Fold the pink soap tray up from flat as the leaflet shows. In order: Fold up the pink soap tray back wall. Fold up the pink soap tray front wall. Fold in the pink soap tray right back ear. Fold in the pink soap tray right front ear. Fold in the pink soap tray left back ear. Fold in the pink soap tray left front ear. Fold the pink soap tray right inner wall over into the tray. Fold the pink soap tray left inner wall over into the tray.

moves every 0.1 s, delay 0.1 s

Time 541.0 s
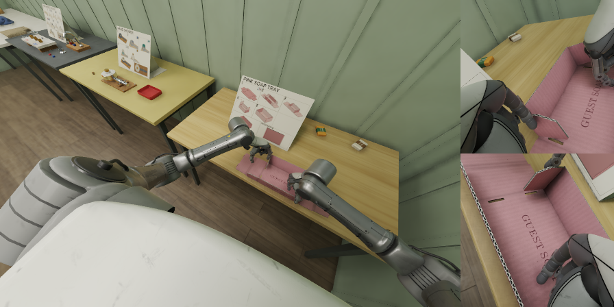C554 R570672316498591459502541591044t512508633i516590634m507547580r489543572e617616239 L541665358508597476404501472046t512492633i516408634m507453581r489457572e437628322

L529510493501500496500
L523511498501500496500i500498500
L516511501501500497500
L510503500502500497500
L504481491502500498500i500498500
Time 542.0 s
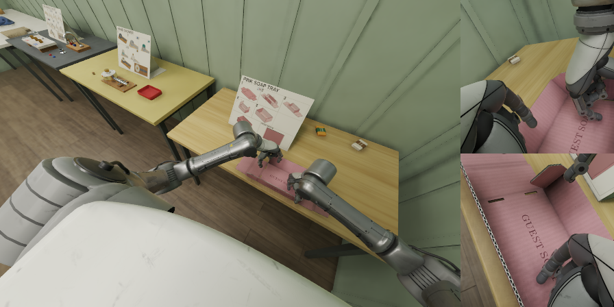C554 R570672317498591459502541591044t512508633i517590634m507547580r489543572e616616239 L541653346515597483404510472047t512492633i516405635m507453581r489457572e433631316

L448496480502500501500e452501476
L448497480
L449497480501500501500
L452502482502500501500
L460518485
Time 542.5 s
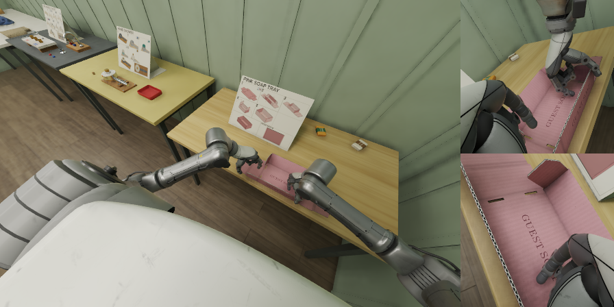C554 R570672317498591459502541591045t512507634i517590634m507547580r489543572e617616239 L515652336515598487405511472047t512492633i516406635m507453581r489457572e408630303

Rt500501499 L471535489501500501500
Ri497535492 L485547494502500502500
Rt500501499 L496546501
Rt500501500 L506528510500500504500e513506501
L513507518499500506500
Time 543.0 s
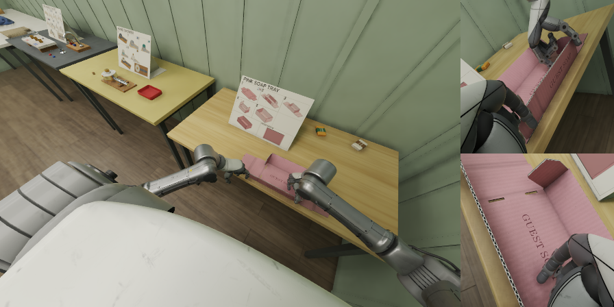C554 R570672317498591459503541591045t512508633i516591633m507547580r489543572e617616239 L508670335512599489404509472047t512492633i516406635m507453581r489457572e402631293

L518497521499500507500
L521496520498500507500
L526496516498500507500
L530496511498500507500
Rt500499500i497534494 L533497502498500507500i500498500
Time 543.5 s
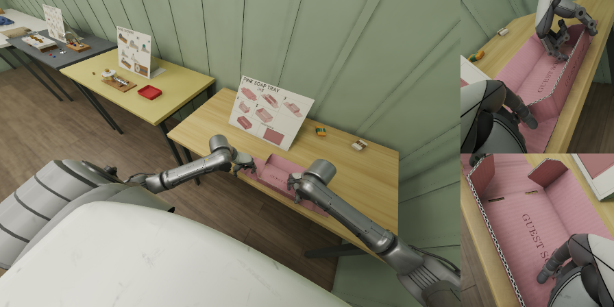C554 R570673317498591458503542591044t512509633i517590633m507547580r489543572e617616239 L519669343500599486404496473046t512492633i516408635m507453581r489457572e417631307

L534497492498500507500
L532497482499500507500i500498500
L527497476499500507500
L519498474498500507500
Rt500501500 L512498477498500506500
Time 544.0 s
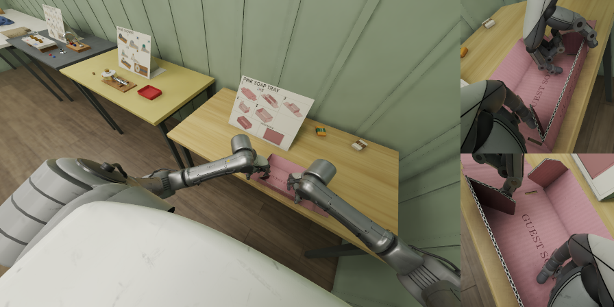C554 R570673317498591459502541591045t512507633i517590633m507547580r489543572e616616239 L532667334488598483405483473047t512492633i516406635m507453581r489457572e434634311

L506499483498500506500i500499500
Ri497534494 L503499488498500506500
hold
Li501501500
hold
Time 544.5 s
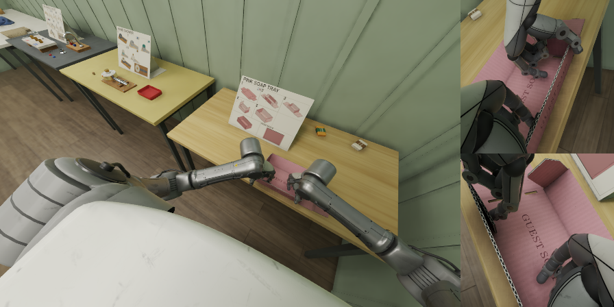C554 R570673317498591459503541591045t512507633i517590634m507547580r489543572e616616239 L533667329481596481407476472048t512492633i515404634m507453581r489457572e438634311

Li502502500
Rt500502501 L505496500500499501500t500502500i502500501
L519482503501493503500t499506500i502496501
L529468508502488504500t499509500i502491501
L527460518501484505500t498511500i501488500
Rt500503500 L520462527499482504500t498510500i499489499
L515472537497481501500t499509500i499493499
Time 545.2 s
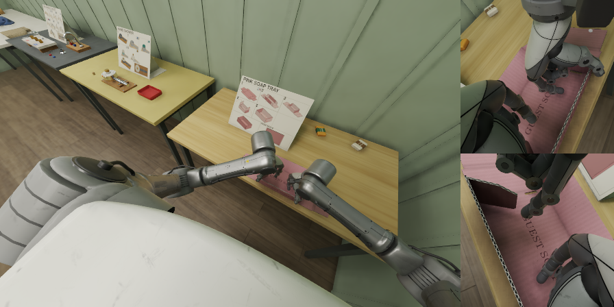C554 R569673317498591459502541591045t512507634i517590634m507547580r489543572e616616239 L543654333479595478415471456064t510503634i518393635m507453581r489457572e455631317

Rt501503499 L515485543495481499500
L518498544494481498500
L519505538495483498500e513487516
L512505522498490498500e503490514
Rt500501500 L503502509500496499500
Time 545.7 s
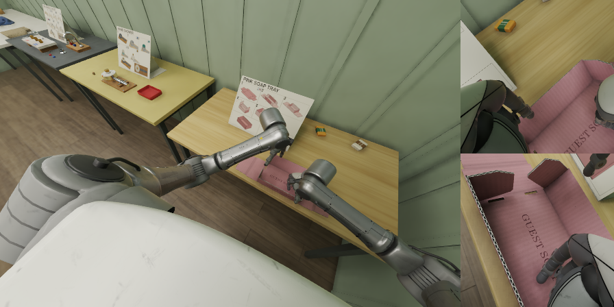C554 R569673317498591459502541591043t512509633i517590634m507547580r489543572e616616239 L552649352489593464432466434073t509510633i517388634m507453581r489457572e464625324

hold
hold
Ri496534493
Rt500500501
L501502501
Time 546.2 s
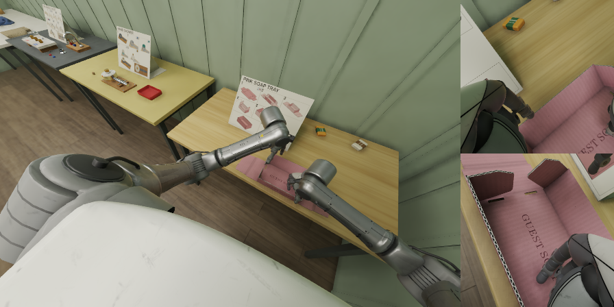C554 R570673316498591459502541591044t512509633i517590634m507547580r489543572e616616239 L552649353490593464433467433073t509510633i517388634m507453581r489457572e463625324

hold
Rt500501500 L501501501
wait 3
Lt500502500i500497499m500500502
Lt499510496i502487494m499492518r499499508
Lt498520490i505479488m498462538r498485534
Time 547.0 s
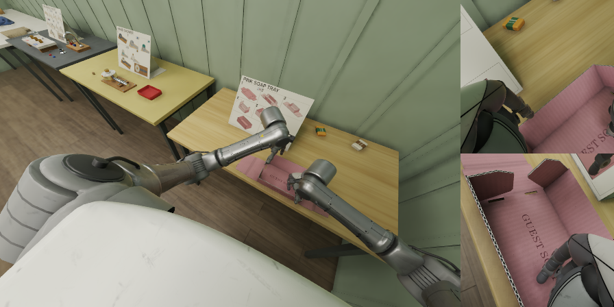C554 R570673316498591459502541591045t512508633i517590634m507547580r489543572e616616239 L552650353490593464433467433078t508513632i517384633m506452585r489457573e463625324

Lt497524485i507476483m499423534r497441548
Rt500502499 Lt498519487i506481483m501416513r500413532
Lt499511491i504489488m502441494r501417503
Lt500505495i502495493r502453487
Rt500501500 Lm500492495
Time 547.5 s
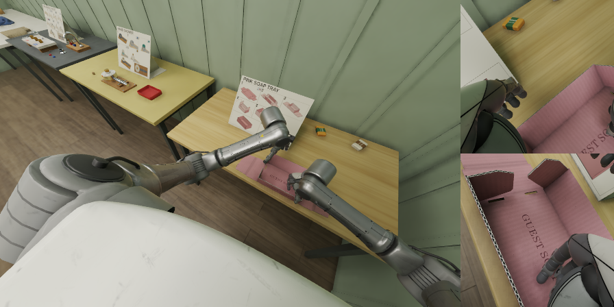C554 R569673316498591459502541591044t512509632i517590634m507547580r489543572e616616239 L552650353490593464433467433104t506538616i525359613m506360614r488363612e463625324

Li500499499m500497498r501494496
L502512501498495498500r500497498
L504527502496488496500
L504542502495487495500
Rt500500501 L503548502497491496500e493512484
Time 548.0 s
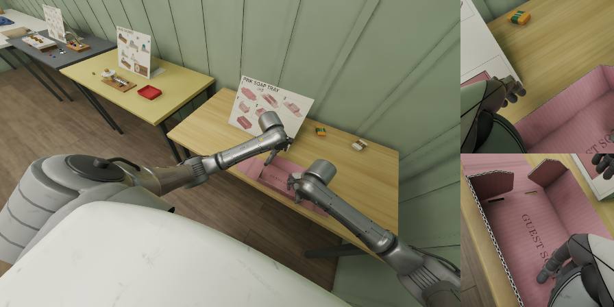C554 R569673316498591459502541591044t512509633i517590634m507547580r489543572e616616239 L554659353499591459440467427104t506539615i525358612m506358612r488357608e463629319

L497537495499495498500e487509490
L491516486
L489498482
Ri496534494 L489491482
Rt500502500 L491491485502500499500
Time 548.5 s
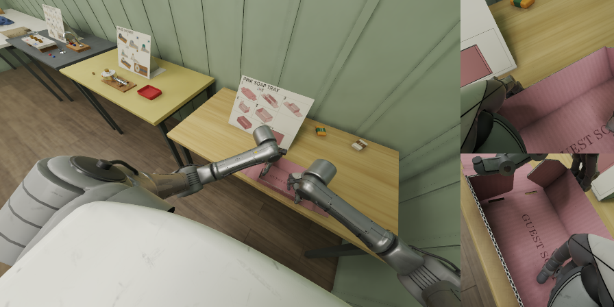C554 R570672316498591459502541591045t512507633i517590634m507547580r489543572e616616239 L550666347503591459442467425104t506539615i525357612m506358612r488357608e456633314

Ri496533494 L492495486504499498500
L495502489507498496500
L499509492511497493500
L501513495513496492500
L502515496513495491500
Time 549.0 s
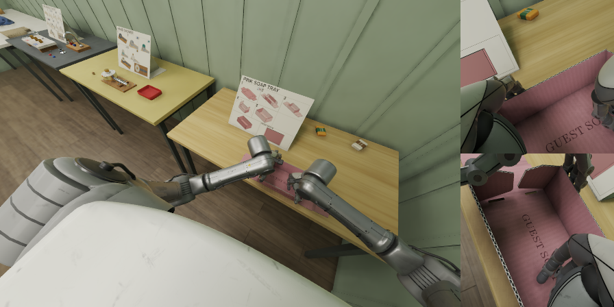C554 R570672317498591459502541591045t512508633i516590634m507547580r489543572e616616239 L549668343513596473444485419104t506539615i525357611m506357612r488357608e449638304

L502515497510497494500i500502501
L501514498505499497500
Rt500502499 L501513500
L501516501
Ri497532494 L501517501
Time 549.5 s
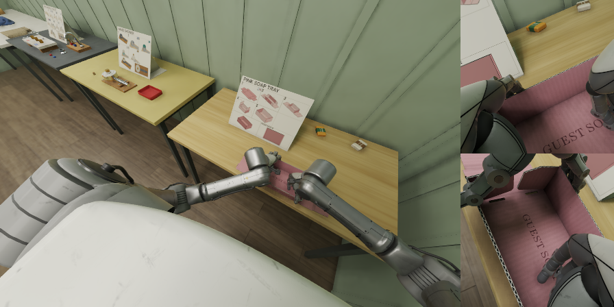C554 R570672317498591459503541591045t512508633i516591634m507547580r489543572e617617240 L550671343518596480445493417104t506540614i525357611m506357612r488356608e447640301

hold
Li500502502
Ri498531494 Lt500499501r500501501
Ri498523496
R505502501496499499500t500500501i500503496
R508487503496498499500i500495492
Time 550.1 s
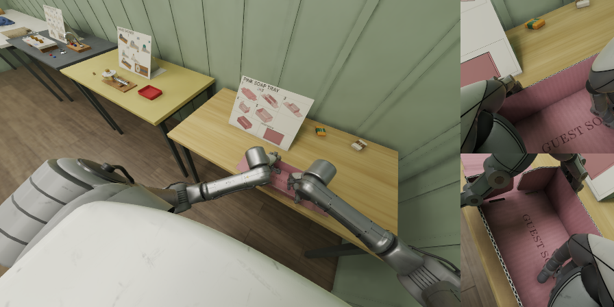C554 R570672317498591459503541591045t512509633i516592633m507547580r489543572e617616240 L550671343516596479445492417104t506540614i525357612m506357612r488356608e448640301

R509469506500497500500i500488491 Lr501501501
R508454505506496501500t500501500i501485494
R514452500510495501500i501488497
R525459495511495502500t501510499i501494500m500500499r500500499 Lr500500499
R537474490512496502500t500502497i500499499m499500500 Lt500498501
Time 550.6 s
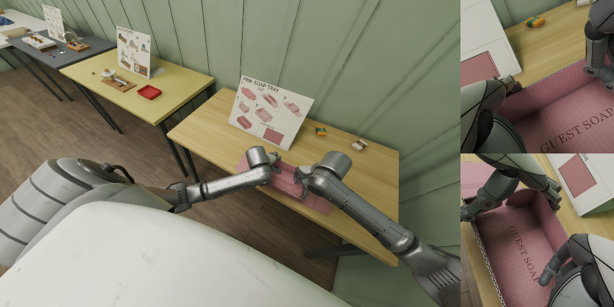C554 R575654318501595468496532595038t512509633i517578624m507547580r489543572e625608235 L549671342516596478445490417104t506540614i525358612m506357612r489357609e447640300

R546488487512496502500t500502496i500498500m500500501e526480450
R549500484512496502500t501501494m500500501e523480444
R550506483512496502500t502506491r500500501e517481443
R548513483512496501500t502509493
R546519484513496501500t502510496 Lt500498502
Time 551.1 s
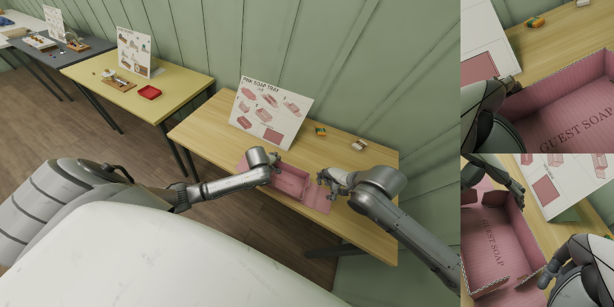C554 R598651311499599489489511599028t514517624i517575624m507547581r489543571e635599208 L549671342516596479445491417104t506540614i525358612m506357612r489357608e447640300

R538529487513495501500t500504502i501494498m500500499r500500499 Li501501501
R528539489513495502500t499496502i500500499r500500499
R517548492513496502500t500498499i500501500
R510551494512496501500t500500498
R504538497509497500500t501503498r500500501
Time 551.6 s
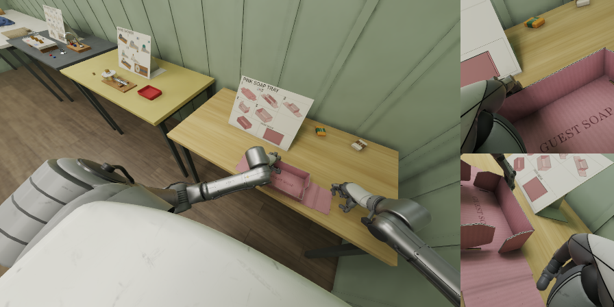C554 R613669306496599511481489597025t515520623i517574623m507547580r489543571e631602192 L549671342516596479445491417104t506540614i525357612m506357612r489357608e447640301

R500518499505499500500t501505499 Lt500498501
R498505500t500505499i500495499r501500500
Rt501513498i502487496m500500497r500500497
Rt500501500i500501500m500500501r500500499 Lt500497502
Rt500499501r500500501
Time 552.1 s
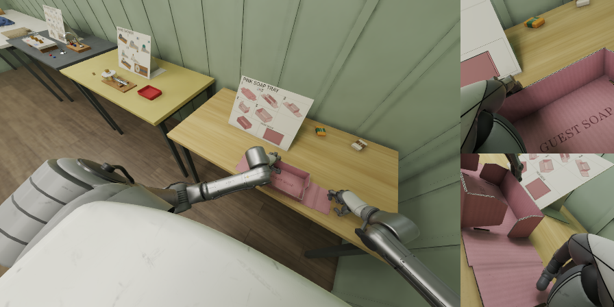C554 R614676306496598517479483596011t516530621i519567621m507547578r489543570e629605191 L549671342516596479445491417104t506540614i525357612m506357612r489357608e447640301

hold
R499500502 Li500502501
hold
hold
hold
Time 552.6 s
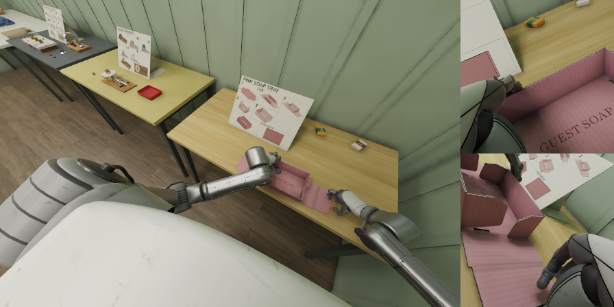C554 R614676306496598517479483596019t516526622i517575623m507547581r490543572e629605191 L549671342516596479445490417104t506540614i525358612m506357612r489357608e447640301

R501506506500498500500
R502512510500497500500 Lt500496502i500501501
R499510511 Lt500496503
R494504508500499500500
R491502505
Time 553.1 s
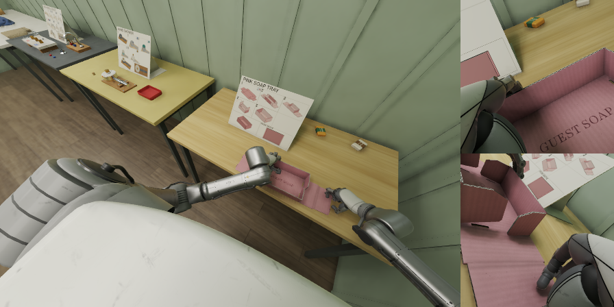C554 R614679310496598517476483596019t516526622i517575623m507547581r490543572e629605196 L549671342516596479445491417104t506540614i525358612m506357612r489357608e447640301

R491502504
hold
R494502502
R495500501t501504500
R495498501
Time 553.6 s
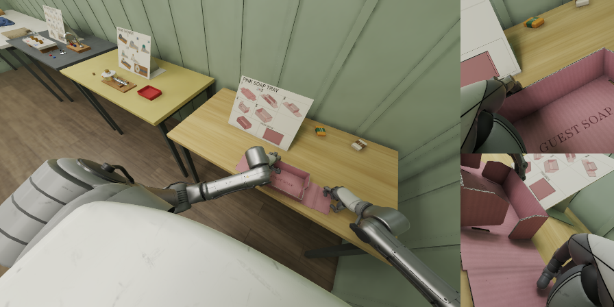C554 R612679311496599517475483595022t515523622i517575623m507547581r490543572e629606197 L549671342516596479445490417104t506540614i525358612m506357612r489357608e447640301

R495496501t501506500 Lt500495503
R495492501
R494488502t501507499
R492485503t502508499
R490484504t502509498
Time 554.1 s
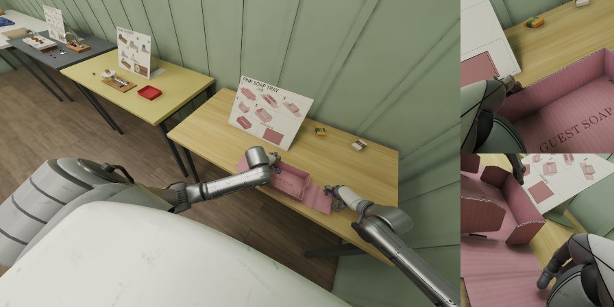C554 R611675311496599517475483595022t515523623i517575623m507547581r490543572e630605196 L549671342516596478445490417104t506540614i525358612m506357612r489357608e446640301

R490485504 Lt500495504i500501502
R497488500t502510498
R506496496t502510498
R511515494t502509498
R510532494t501505499 Li500502501
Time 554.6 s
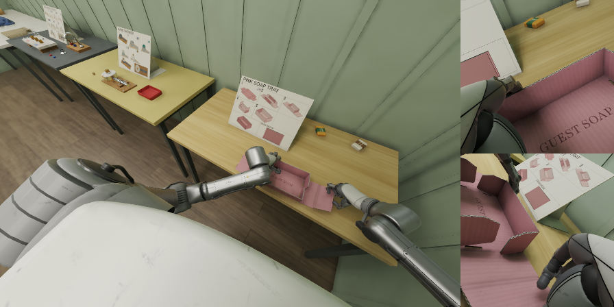C554 R613672310496598517476483595014t517531621i517575623m507547581r490543572e631602195 L549671342516596479445491417104t506540614i525357612m506357612r489357608e447640301

R503528498 Lt501495504
R496513503t500499500
R492502505t500497500
R490499506t500498500
R490496504
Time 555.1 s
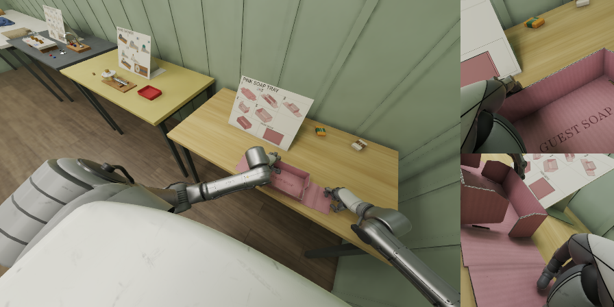C554 R613679311496598517475483595019t516526622i517575623m507547581r490543572e629606197 L549671342516596479445491417104t506540614i525358612m506357612r489357608e446640301

R492492502t500502500
R493487502 Lt501494504
R492484503t501507499
R490483505
R488483506t502509498
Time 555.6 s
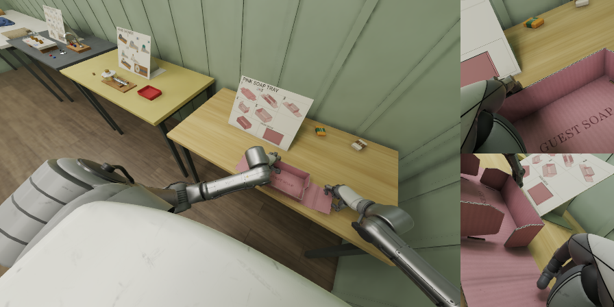C554 R611673311496599517475483595023t515522623i517575623m507547581r490543572e630605196 L549671342516596479445491417104t506540614i525358612m506357612r489357608e446640301

R485483508t502510498
R482485509t502511498
R480488510t502511498 Li500501500
R480492511t502512499
R480497512
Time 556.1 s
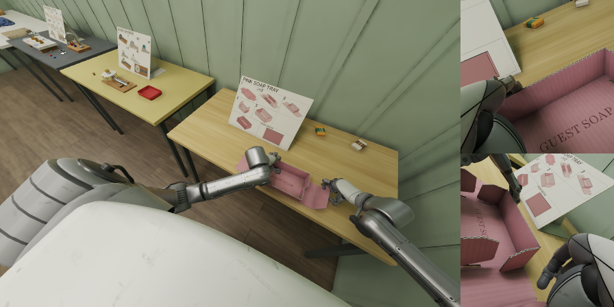C554 R604666315496599517475483595016t516529621i517575623m507547581r490543572e629607199 L549671342516596479445491417104t506540614i525358611m506357612r489357608e447640301

R481498512
R483500511t500502500
R485501509500500500500t500500501 Li499501501
R491501506t500499501 Lt501493505
Rt500498501
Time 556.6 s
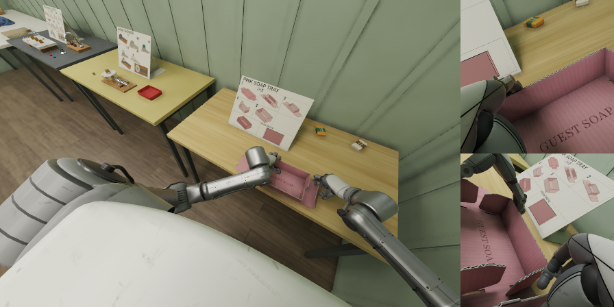C554 R597666320496599517476483595014t517531622i517575623m507547581r490543572e625612203 L549671342516596478445490417104t506540614i525358611m506357612r489357608e447640301

R499500501t500498500
Rt500498500
Rt500498500
hold
Rt500499500
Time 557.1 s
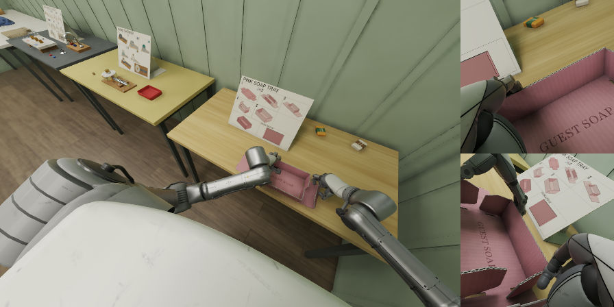C554 R596666320496599517476483595018t516527622i517575623m507547581r490543572e625612203 L549671342516596478445490417104t506540614i525358611m506357612r489357608e447640301

Rt500499500 Lt501492505
hold
Li499501501
hold
R499491501t499496499i499504500 Li499501502
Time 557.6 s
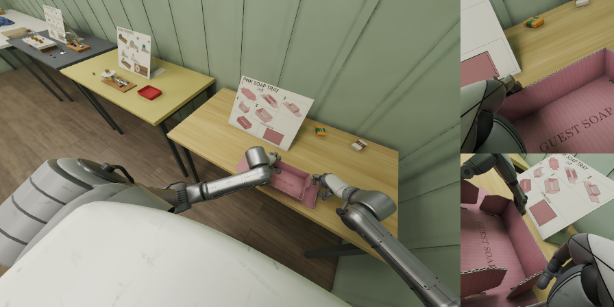C554 R596666320496599517476483595019t516526622i517575623m507547581r490543572e625612203 L549671342516596478445490417104t506540614i525357611m506357612r489357608e447640301

R499477501t499491499i499507500
R494471502498502501500t498487503i499510504 Lt501492506
R485475502495506502500t496481507i499510507
R478482502492509502500t497489509i500511509 Li500502501
R474486501492510502500t498492507i500508507
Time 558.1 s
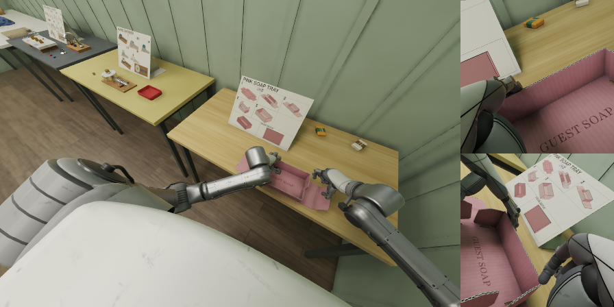C554 R591654320494599511483488598046t512506629i516589631m507547581r490543572e626612207 L549671342516596479445491417104t506540614i525357612m506357612r489357608e447640301

R473488500492509502500
R473490499492509503500t500502502
R472491499492509503500t500501500 Li499502501
R471493498492509502500t500503500 Lt501491506
R473499498492509502500
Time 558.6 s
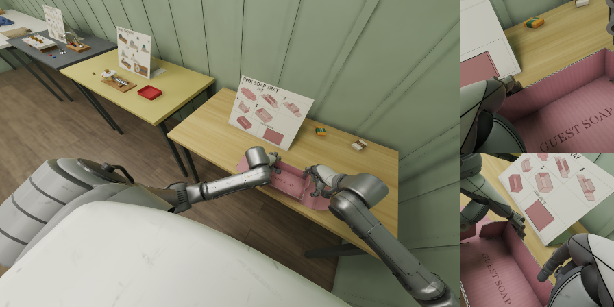C554 R577649319491600499500501600048t512507633i516594634m507547581r490543572e620618216 L549671342516596479445491417104t506540614i525358612m506357612r489357608e447640301

R475508499492509502500
R482517500492510502500
R490524500492509503500
R496528500492509503500
R499530501492509502500
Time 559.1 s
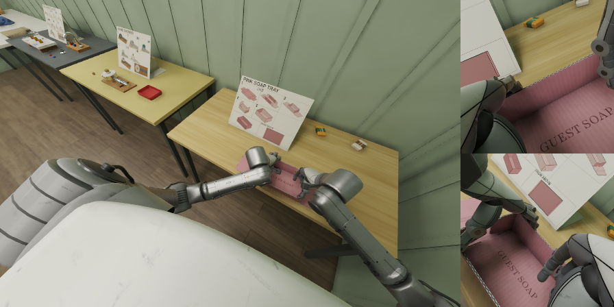C554 R569658318484598487516515597046t512508633i516594634m507547581r490543572e611625222 L549671342516596479445491417104t506540614i525358612m506357612r489357608e447640301

R500533501494507501500
R500538501
R500536500
R501529500 Li499501501
R501518500500499500500 L500509502503498497500
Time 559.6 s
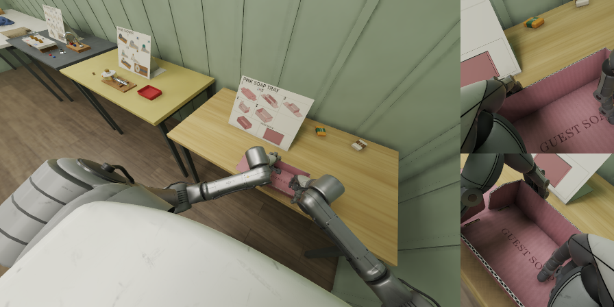C554 R569675318482597483522520595045t512508633i516592634m507547581r490543572e605630221 L549671342516596479445491417104t506540614i525358612m506357612r489357608e447640301

R500510500498497499500 L500502503503497497500
R501508500493493498500i500503501 L500497504501497498500
R501507501489489497500i500505501 L500495504497499501500
R501507501486485496500i500507501 L500496502496501501500
R501506500485484495500i500509501 L499497501t500498501
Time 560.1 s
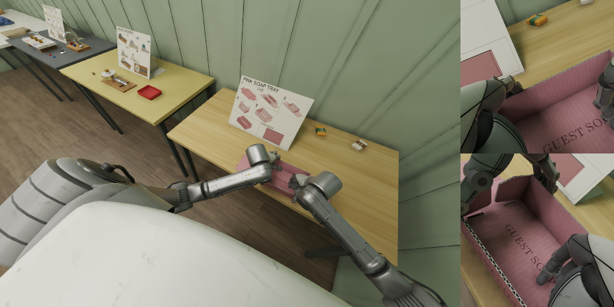C554 R570674319490596474510527596043t512508633i516587634m507547581r490543572e608626227 L549669343515596475447486417104t506532619i524358612m506357612r489357608e448639301

R501507500484484495500i501511501 Lt500503498i501500500
R501507499484485495500i501513501 L499499499501500500500t499507496
R501508498487488496500i501515501 Lt499507495
R501509496i501516501e502493515
Rt500503501i501517501
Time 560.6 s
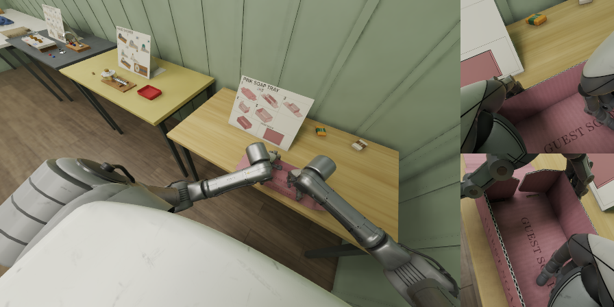C554 R571673320504591458493542591045t511506633i516587634m507547581r490543572e612620240 L549669342515596475446487417104t506538615i525358612m506357612r489357608e448639301

R501510495495499501500i502519501
R501510495t500504501i502520500
Ri503521499
Rt501505500i503522499
Ri503523498
Ri503524498
Rt501505499i503525497 L500499500
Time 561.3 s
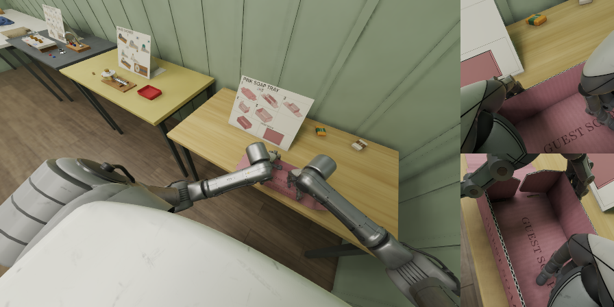C554 R571672320503591459493542591044t512507633i516588635m507547581r490543572e612619240 L549669343515596475446487417104t506538615i525358612m506357612r489357608e448639302

Ri503526497
Ri504527497
Ri504527497
Ri504528496
Ri504529496 L500501500501500499500
Ri503530496 L501505500504499497500
Ri503530496 L501509499507498496500
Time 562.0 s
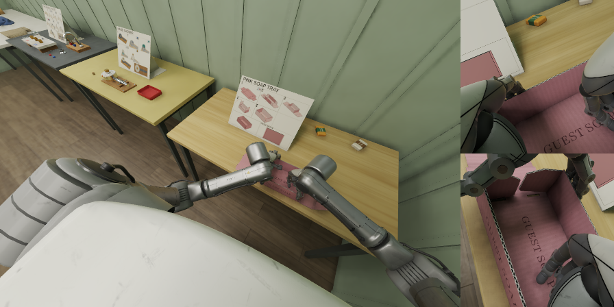C554 R571672320503591458493542591044t512508633i517590634m507547581r490543572e612619240 L549669343516596476446488416104t506538615i525358612m506357612r489357608e448640301

Rt500504501 L501510499505498497500
L500511499
Ri503530496 L500510500
Rt500503500 L500509500500500500500r499500501
Ri503531495
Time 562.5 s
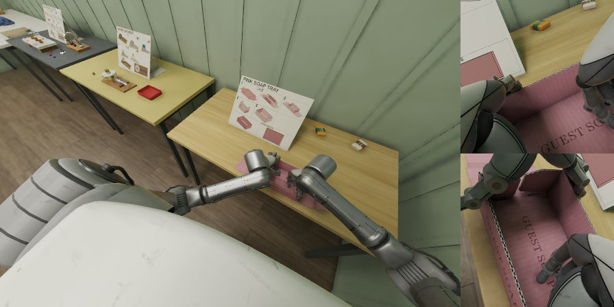C554 R572672320503591458493542590044t512509633i517590634m507547581r490543572e612619241 L550673343519597483448495415104t506540614i525357611m506357612r489356607e447641297

Lr499501502
hold
Rt500502500
hold
R499508498496499500500t500501500i500513497 L500505501r500502501
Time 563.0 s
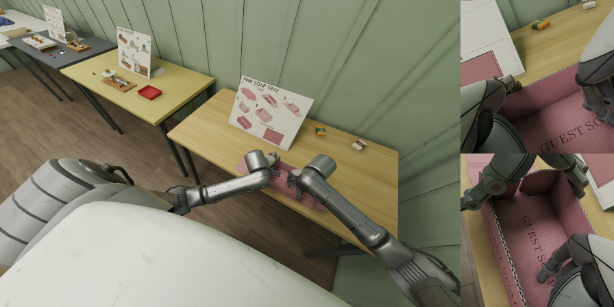C554 R572672320503591458493542590044t512509633i517591634m507547581r490543572e612619241 L550673343519597483448495415104t506540614i525357611m506357612r488356608e447641298

R499496496497502500500t500499500i500501495 Li499502501
R500480496499505501500i500497495
R504461499505507501500i500491495
R509452499510507502500t500501500i500494499 L498503498
R518455497513508503500t501515498i501487499m500500498r500500498
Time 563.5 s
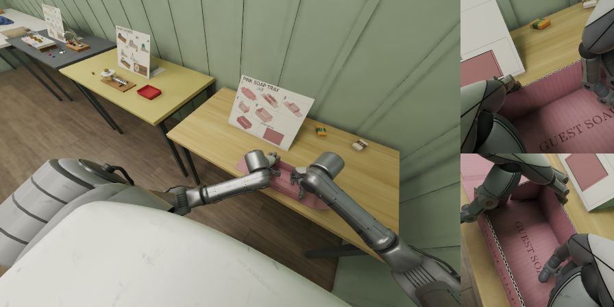C554 R573660319498593464501536593042t512509633i517587627m507547581r490543572e615617236 L549673342519597482448495415104t506540614i525358611m506357612r489357608e446641296

R529464495513508503500t500501498i499498498m500500499r499500500
R540479493514508502500t501501495i500500497 Lr500502502
R547493490514508502500t500497495i499504498m500500501r500500501 Li500501502
R550502488514508503500t501502495
R549506487514508503500t501504495 Li500502502
